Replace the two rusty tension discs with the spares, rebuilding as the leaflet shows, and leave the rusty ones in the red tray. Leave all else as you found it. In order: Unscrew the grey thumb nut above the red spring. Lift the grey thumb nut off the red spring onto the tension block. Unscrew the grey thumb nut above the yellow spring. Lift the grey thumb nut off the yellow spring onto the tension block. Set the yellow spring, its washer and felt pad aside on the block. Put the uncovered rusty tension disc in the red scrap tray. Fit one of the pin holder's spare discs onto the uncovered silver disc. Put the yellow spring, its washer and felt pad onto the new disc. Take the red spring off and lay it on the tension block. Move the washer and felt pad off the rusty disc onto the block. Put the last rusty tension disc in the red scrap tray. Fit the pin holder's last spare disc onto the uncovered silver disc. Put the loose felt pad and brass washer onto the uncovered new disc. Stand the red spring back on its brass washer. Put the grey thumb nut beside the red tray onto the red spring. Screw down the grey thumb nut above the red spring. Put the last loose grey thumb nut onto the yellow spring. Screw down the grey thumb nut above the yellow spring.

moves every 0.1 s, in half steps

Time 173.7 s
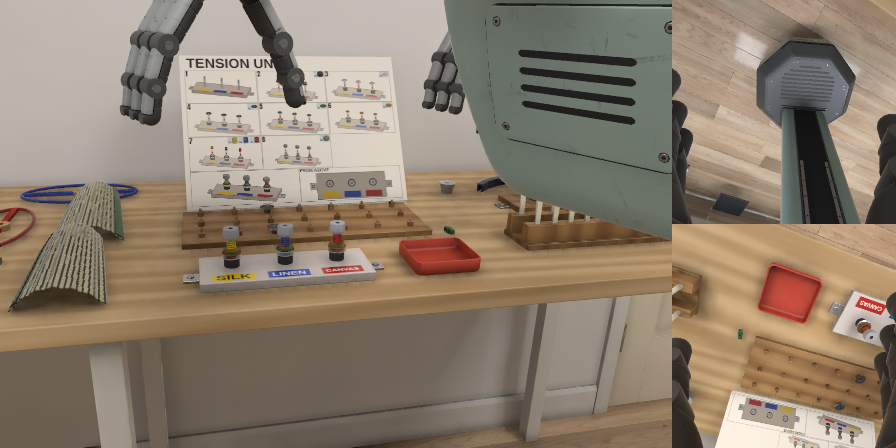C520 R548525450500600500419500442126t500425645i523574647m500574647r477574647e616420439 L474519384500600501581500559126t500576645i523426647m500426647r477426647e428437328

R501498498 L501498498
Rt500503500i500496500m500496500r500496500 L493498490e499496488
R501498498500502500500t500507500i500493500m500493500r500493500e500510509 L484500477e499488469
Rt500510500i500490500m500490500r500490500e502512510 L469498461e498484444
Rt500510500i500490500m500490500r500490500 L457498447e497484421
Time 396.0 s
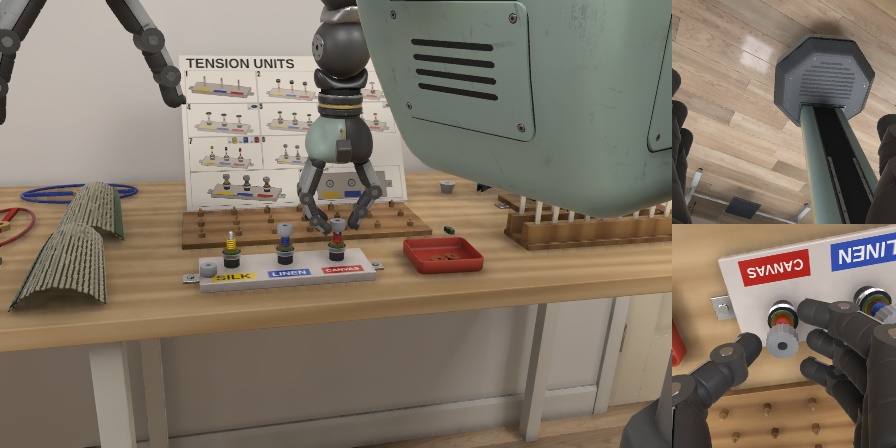C520 R501570452500600500403500476031t500475645i523519646m500524647r477519646e564466473 L447519378500600501581499559126t500576645i523426647m500426647r477426647e418432311

R503498499499382502500t500501500r500503501e492478494
R503500499500382500500
R503498499502384501500e488478492
R501498498499380502500r500501500e489474490
R501498498499382502500
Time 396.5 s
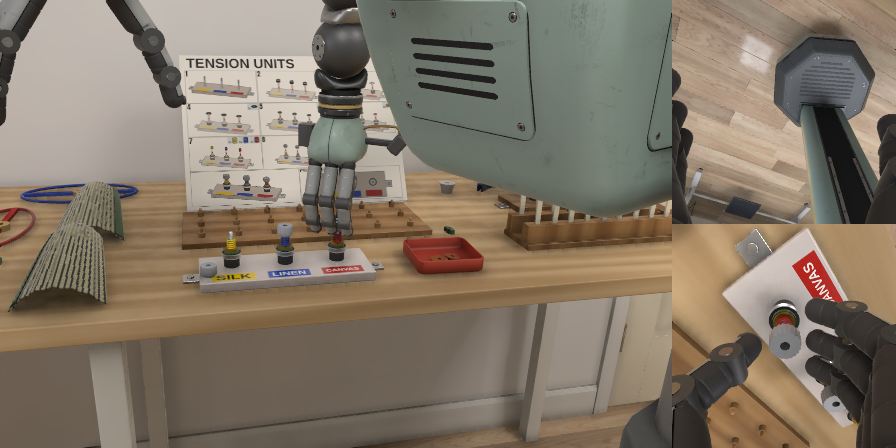C520 R501570452500600500480500402030t500475645i523523646m500523646r477522647e561459471 L447519378500600501581499559126t500576645i523426647m500426647r477426647e418432311

R503500499502384501500
R503500499502384501500e485474489
R503498499499382502500
R503498499499382502500
R503498499500382500500e483474485
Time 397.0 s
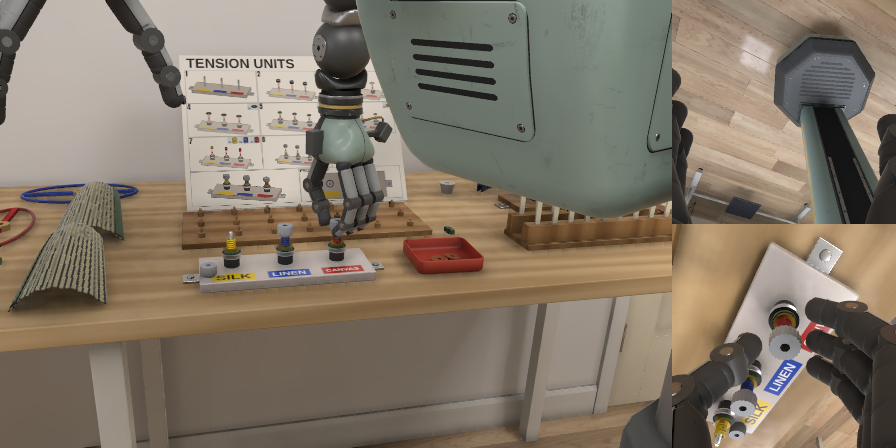C520 R501570452500600500579500438029t500475645i523523646m500523646r477523647e559452469 L447519378500600501581499559126t500576645i523426647m500426647r477426647e418431311

R503498499502382501500
R501498498501380503500e490482489
R501498498499384502500e495494496
R503498499500382500500e499504502
R504500502500384500500
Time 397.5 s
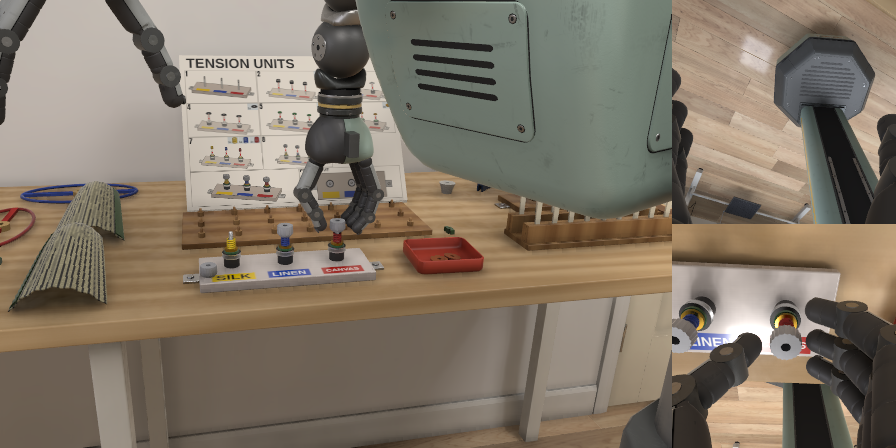C520 R501570452500600500590500544029t500475645i523523646m500523646r477523647e556448466 L447519378500600501581499559126t500576645i523426647m500426647r477426647e418431311

R502500501499382502500e498502499
R501498498499382502500e500502500
R503498499501382503500t500502500m500499500r500498500
R503498499501382503500t500505500i500496500m500495500r500495500
R503498499500388500500t500505500i500492500m500492500
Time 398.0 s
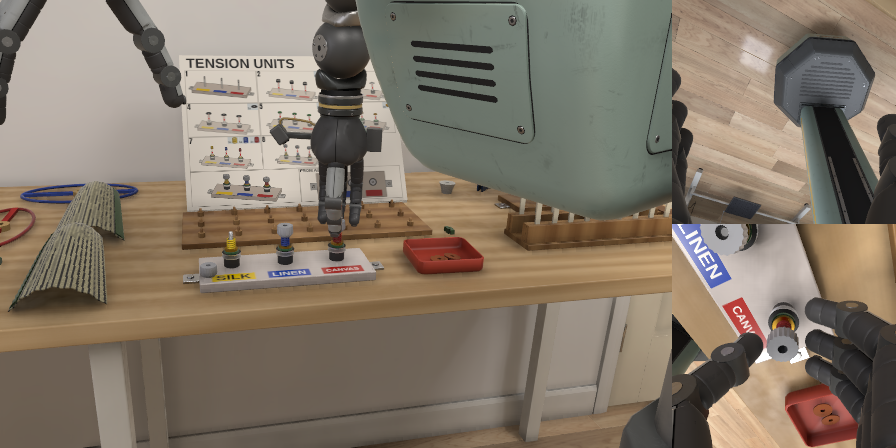C520 R501570452500600500500500600027t500477645i523522646m500522646r477521647e555446465 L447519378500600501581499559126t500576645i523426647m500426647r477426647e418432311

R504500497500430500500t500505500i500491500m500496500r500495500
Rt500505500i500496500m500495500r500495500
Rt500505500i500496500m500499500r500495500
Rt500503499i500500499m500498500r500499500
R502498501500508500500t500509496i500497499m500495498r500498498
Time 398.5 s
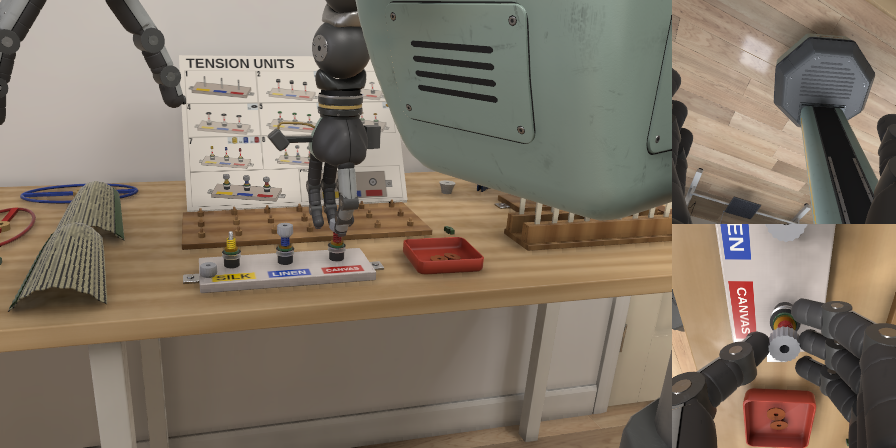C520 R501570452500600500470500595018t500482645i523514646m500518647r477514647e554444463 L447519378500600501581499559126t500576645i523426647m500426647r477426647e418432311

R502498501500550500500t500514494i500495498m500491497r500495498e517532521
R502500501500594500500t500514494r500495498e531558537
R501498503500614500500t500514494i500495498m500489496r500495498e528556531
R503498504500616500500i500496499m500488496
R504498502501618498500
